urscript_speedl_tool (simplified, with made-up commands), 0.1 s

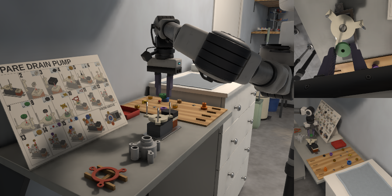R 59 213 879, 0 100 0, -84 0 55, 31. Base. Camera 363, 0 26 97, 100 -1 0

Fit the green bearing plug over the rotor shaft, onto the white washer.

speedl(in_tool([0.047, 0.014, 0.082, 0.00, 0.00, 0.00]), a=5)
rq_move(205)
set_base([0.000, 0.000, 0.00])
